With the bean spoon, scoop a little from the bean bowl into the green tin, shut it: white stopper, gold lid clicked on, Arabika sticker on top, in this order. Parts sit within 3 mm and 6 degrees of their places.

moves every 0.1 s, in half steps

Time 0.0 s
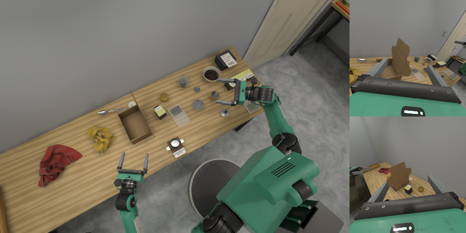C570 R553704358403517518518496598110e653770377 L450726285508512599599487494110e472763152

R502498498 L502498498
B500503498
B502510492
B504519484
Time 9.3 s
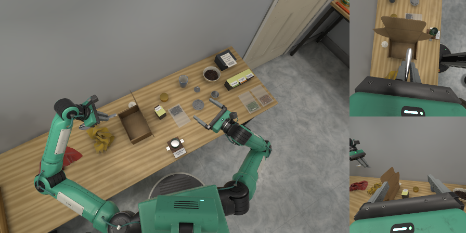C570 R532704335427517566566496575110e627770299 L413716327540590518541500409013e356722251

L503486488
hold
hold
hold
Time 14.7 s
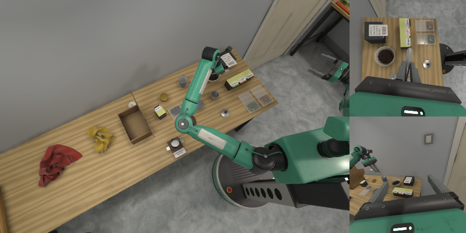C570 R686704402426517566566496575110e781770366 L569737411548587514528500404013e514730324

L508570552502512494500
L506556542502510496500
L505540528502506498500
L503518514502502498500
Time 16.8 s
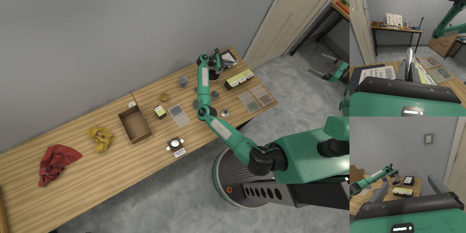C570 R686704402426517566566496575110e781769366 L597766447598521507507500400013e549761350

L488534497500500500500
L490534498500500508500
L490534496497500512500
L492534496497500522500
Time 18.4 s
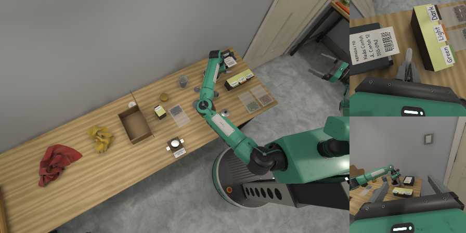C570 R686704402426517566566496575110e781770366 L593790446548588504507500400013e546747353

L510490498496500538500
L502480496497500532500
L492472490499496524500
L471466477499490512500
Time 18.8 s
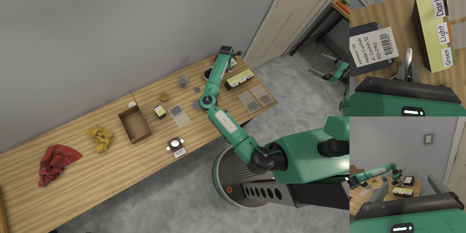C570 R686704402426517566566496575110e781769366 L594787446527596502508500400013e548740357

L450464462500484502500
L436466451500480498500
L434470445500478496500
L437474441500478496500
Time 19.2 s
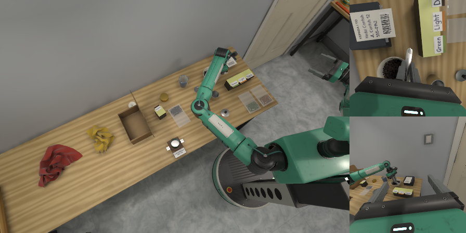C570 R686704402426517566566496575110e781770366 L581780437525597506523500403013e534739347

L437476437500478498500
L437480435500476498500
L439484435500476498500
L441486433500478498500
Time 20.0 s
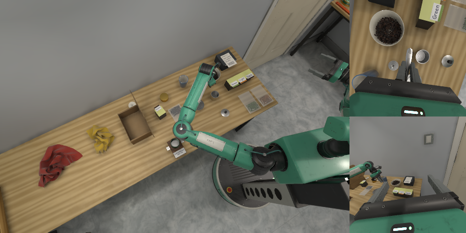C570 R686704402426517566566496575110e781770366 L555774408524596516554501416013e510737314

L447498428500476498500
L449498428500478498500
L449500426500478498500
L449502424500478498500
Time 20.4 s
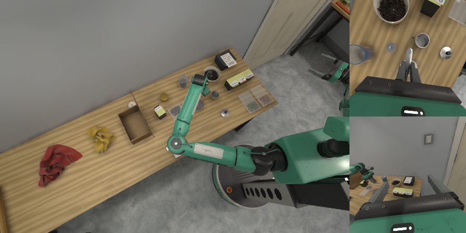C570 R686704402426517566566496575110e781770366 L545773395523595520566500425013e503734294

L449504424500478500500
L451504426500478500500
L451506426502480498500
L451510424502480498500
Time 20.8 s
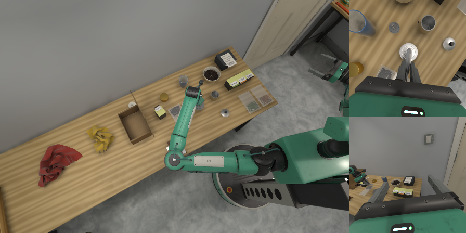C570 R686704402426517566566496575110e781770366 L533775377519595525579500439013e500728272

L451510424500478500500
L453512424500478500500
L455516424500480498500
L455518424502480498500
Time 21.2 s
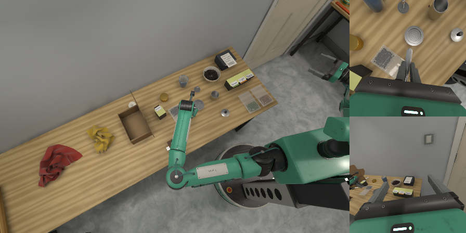C570 R686704402426517566566496575110e781770366 L522778360516595529588500452013e502718252

L455520426502480500500
L455522428500480500500e523466433
L461522436500482500500e523470443
L470520453500488500500e516476465
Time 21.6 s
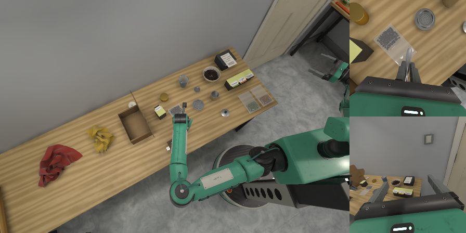C570 R686704402426517566566496575110e781770366 L512783345512594532594500466013e508710237

L481518467500492500500e511484478
L491510484
L498504492
hold
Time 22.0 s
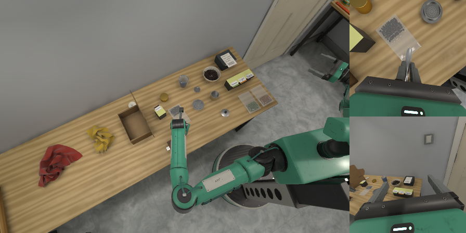C570 R686704402426517566566496575110e781770367 L509786341511594532595500469013e509707234

hold
hold
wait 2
L502496500
hold
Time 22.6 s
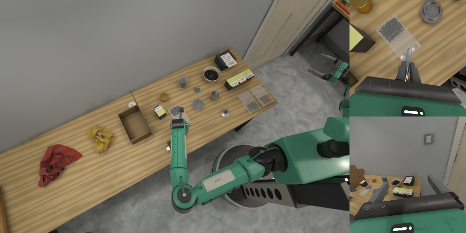C570 R686704402426517566566496575110e781770366 L509786341511594532595500469013e509707234

L502498500
hold
L502498498
L502496498502500500500
L500488500514500495500
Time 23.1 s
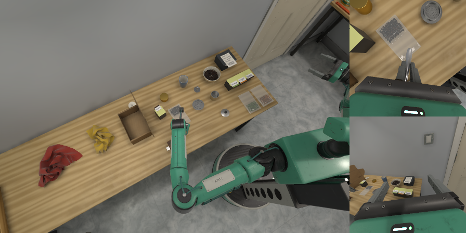C570 R686704402426517566566496575110e781770366 L509786341511594533595500469013e509707234

L498476502528500491500
L496464500541500486500
L498456496549500484500
L496450492553498482500e539524428
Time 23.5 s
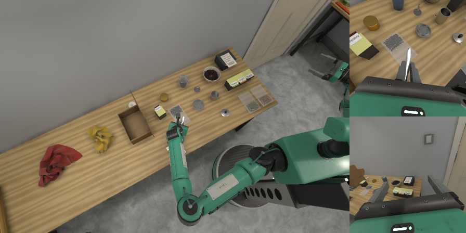C570 R686704402426517566566496575110e781770366 L509779341520577561595500469013e515705224

L497448488553498482500e541554426
L495450482553500482500
L493452476553500484500
L491452472553500484500
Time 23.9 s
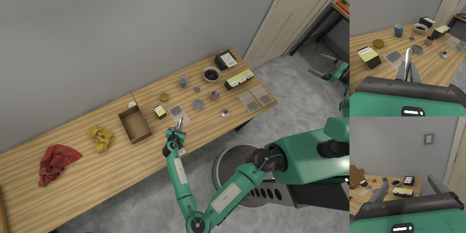C570 R686704402426517566566496575110e781770366 L507768337527544586595500470013e525719208

L492454466553502482500
L490458461555502482500
L488464457553500484500
L490472461545500488500e552608492
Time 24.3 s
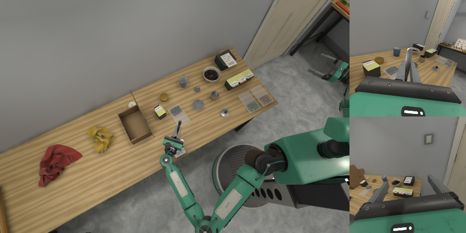C570 R685704402426517566566496575110e781770366 L504761328530505595595500470013e538745200

L493478470533500489500
L497486484518500495500
L500494494
hold
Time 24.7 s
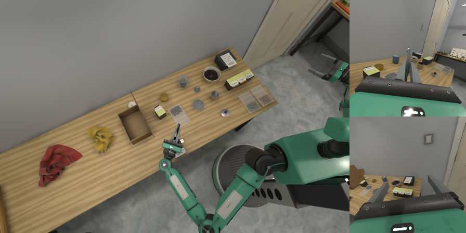C570 R686704402426517566566496575110e781770366 L503759325530493595595500470013e543756200

L502498498
hold
hold
hold
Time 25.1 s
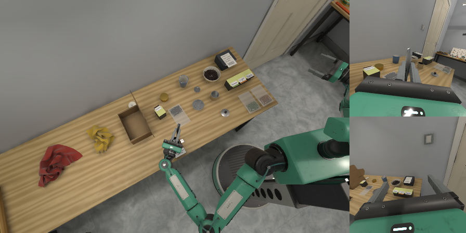C570 R686704402426517566566496575110e781770366 L503759325530493595595500470013e543756200

hold
hold
L502478498498502500500
L500458496494502502500
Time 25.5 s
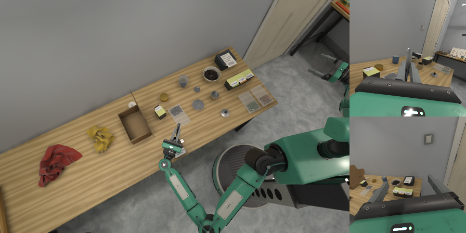C570 R685704402426517566566496575110e781770366 L503756325531494595595500469013e543755199

L498442490484506505500
L497436486473510511500
L495444482461514514500
L493458478453518520500
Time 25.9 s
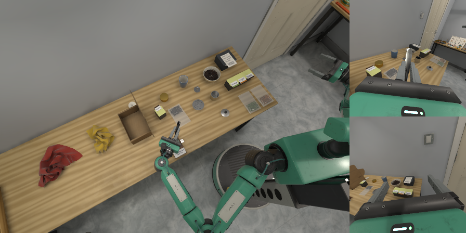C570 R686704402426517566566496575110e781770366 L502745322537514592593500463013e537736197

L491470476451520522500
L489478473451518524500
L487484469453518526500
L487486467453518528500
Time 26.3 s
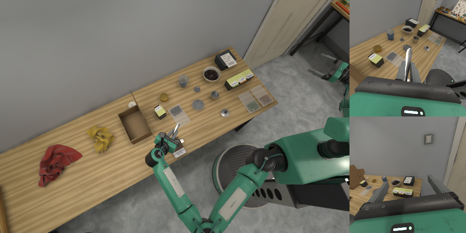C570 R686704402427517566566496575110e781770366 L499740317542553574587500450013e531716202

L487488469453520530500e475448531
L485488469457518530500
L485490471463516528500
L487490475467514527500
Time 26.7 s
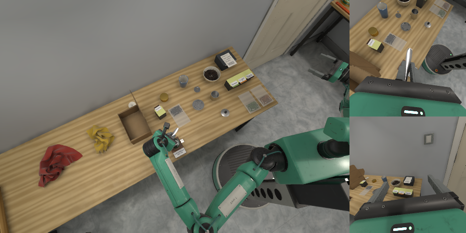C570 R685704402427517566566496575110e781770366 L496738310534583544579500438013e527706208

L491490482475510519500
L495492488485506513500
L498496492494504508500
hold
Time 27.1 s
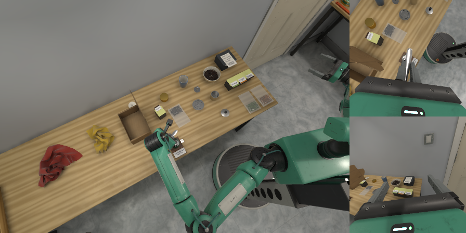C570 R686704402426517566566496575110e781770366 L494737308528590533576500435013e525702211

hold
hold
B500501500
B499506500
B497513500
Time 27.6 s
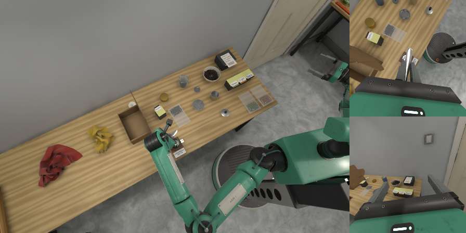C570 R685704402426517566566496575110e780770366 L493737308528590533576500435013e524702210

B496520500
B495526501
B494532501
B493538500
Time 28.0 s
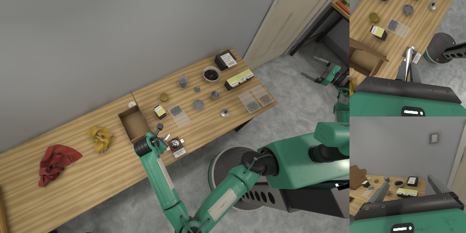C570 R673704397426517566566496575110e770770362 L482737302528590533576500435013e514702205

B492543500
B490548501
B489553501
B489558501
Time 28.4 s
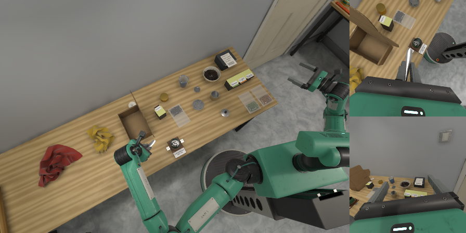C570 R653704388426517565566496575110e751770353 L462737293528590534576500435013e495702197

B489562501
B488565501
B487567501
B486569501
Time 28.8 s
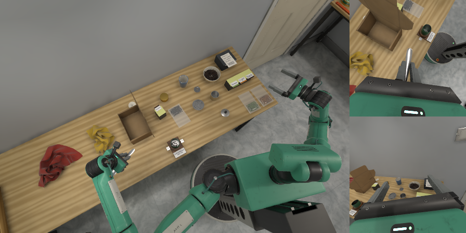C570 R625704376426517565566496575110e725770342 L435737281528590534576500435013e470702185

B486571501
B486572501
B486572502
B486572502
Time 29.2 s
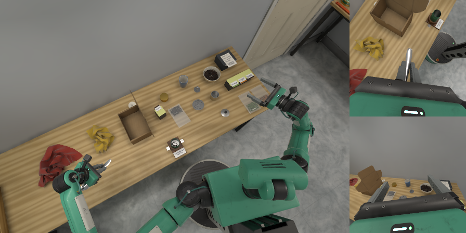C570 R600704365426517565565496576110e696770330 L409737269528590534576500435013e441702171

B486571501
B486569501
B487566501
B488563501
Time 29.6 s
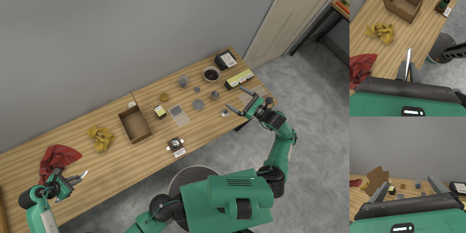C570 R568704350426517565565496576110e667770317 L378737253528590534577500436013e413702158

B489560501
B489557501
B490552501
B491547500
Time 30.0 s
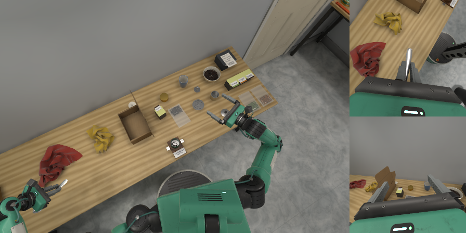C570 R545704340425517565565496576110e644770307 L356737243528590534577500436013e391702147

B492542500
B493536501
B494530501
B495524500
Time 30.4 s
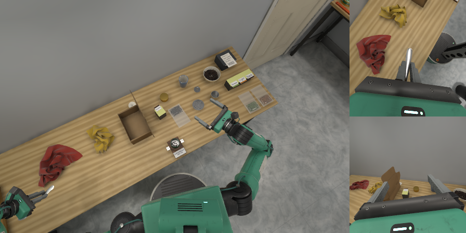C570 R532704334425517564565496576110e629770300 L342737236528590534577500436013e376702140

B496518500
B498511500
hold
hold
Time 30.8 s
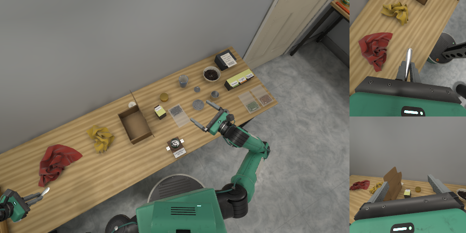C570 R528704332425517564565496576110e624770298 L338737235528590534577500436013e371702138

hold
hold
hold
hold
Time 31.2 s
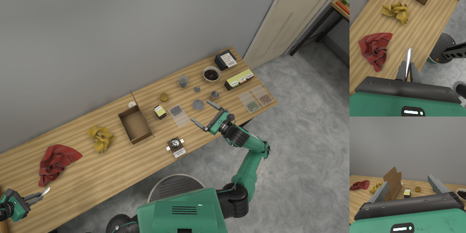C570 R528704332425517564565496576110e624770298 L339737235528590534577500436013e371702138

hold
hold
R504498498500500500480 L507506520500502500500
R500502500 L510518544500504500500
R491516514496500496500 L513530573500508500500
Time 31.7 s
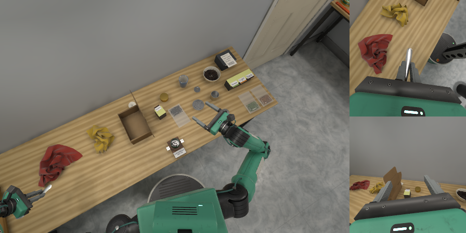C570 R528704332425517565565496576090e624770298 L340739240529590533576500435013e368703141

R481534527492498492500 L516538593500510500500
R472550541489496487500 L519542605500510500500
R466562549487496485500 L523540609502510502500
R464568552485496483500 L523538609502510502500
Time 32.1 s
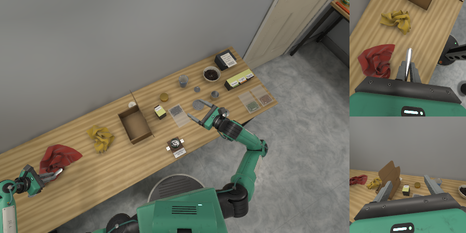C570 R522714341426528561563497578090e621771300 L343748262531590531571500429013e357707157

R464568552485496483500 L525538609502510500500
R466566553485496483500 L527538609502510500500
R466568551485496483500 L529538607500510502500
R466568551487496483500 L529538607500510502500
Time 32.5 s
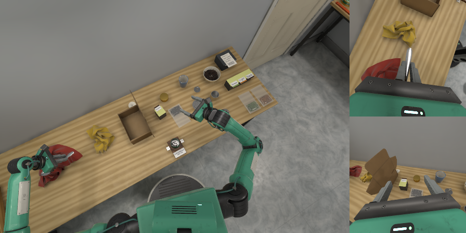C570 R514729353429544554560498580090e615772304 L348757286534590528565500424013e348718179

R464566550487496483500 L533538608502508500500
R464566550487496483500 L535538606502508500500e489546610
R466566551487496481500 L537536606502510502500e497542612
R466566551487496481500 L541534606502510502500e505540614
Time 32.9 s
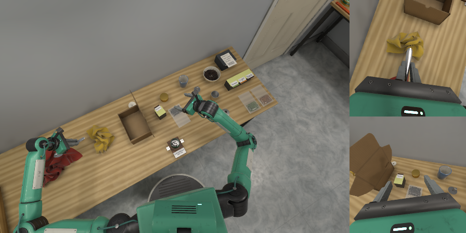C570 R505744364434559547557498582090e606772309 L355766309536590526559500419013e345728203

R466566551487498483500 L545538604500508500500e513540613
R466566551487498483500 L547538602500508500500e521538611
R468568551487496483500 L550538600502510502500
R468566549489496483500 L554538599502510502500
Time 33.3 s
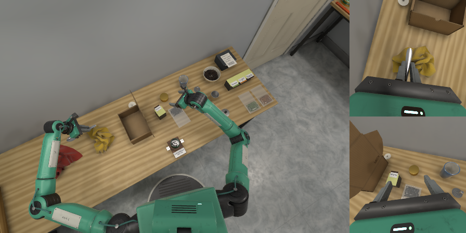C570 R497759376441571538554500584090e596770314 L365775332537590523553500415013e349736227

R468566549489498483500 L556538597502508500500
R468566549489498483500 L560540595500508500500
R468568547489496483500 L562542593500508502500
R468570543491496484500e435494517 L566542591502508502500
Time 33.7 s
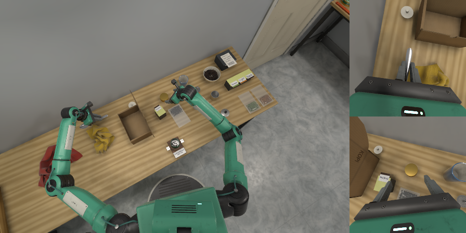C570 R489774387450581530552500585090e585768319 L377784353539590520547499412013e359742249

R470570539493498486500e435496513 L568542585502508500500
R477558529494500490500e450498508 L571546579502506500500
R485544517496500494500 L567548571502506502500
R494524508 L550546546
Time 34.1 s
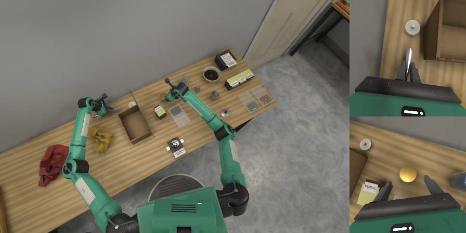C570 R484787394457586526551500586090e574768321 L390793370540590519543500410013e373746267

R500508502 L529542523500502500500
L512536507
L504526500
L500514498
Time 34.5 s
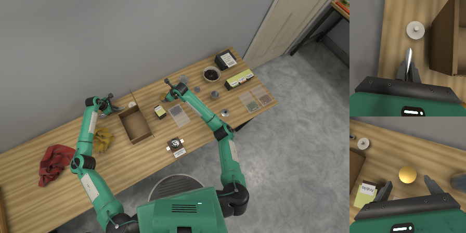C570 R483789395457587525551500586090e574768321 L396803375540590518541500409013e378749271

L500502498
hold
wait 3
R502496496 L500496496
hold
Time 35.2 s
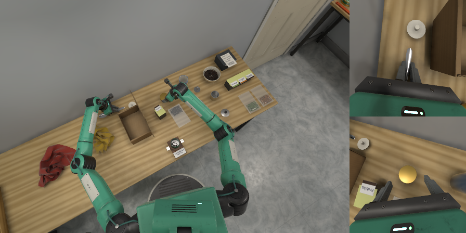C570 R483789394457587525551500586090e574768321 L395804375540590518541500409013e378749271

hold
hold
L502496498500500500520
hold
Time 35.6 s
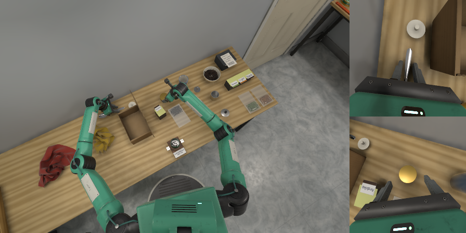C570 R483789394457587525551500586090e574768321 L395804375540590518541500409033e378749271

hold
hold
L504486498
L508464500502502498500
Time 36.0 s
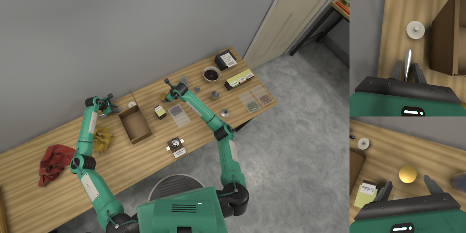C570 R483789394457587525551500586090e574768321 L396803375540590518541500409033e378749271

R502496498 L522448507504506494500
L541446516504510490500
L561458523505514484500
L571472527507516482500
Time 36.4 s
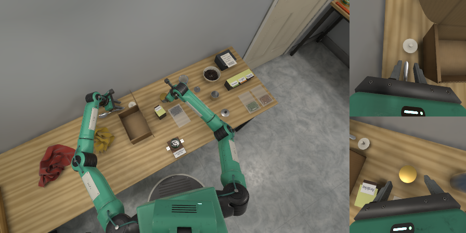C570 R483789394457587526551500586090e574768321 L403793378548586518535500406033e381746275

L567488523507516484500
L553504516505512488500
L534510510502506492500
R500498498 L516506503
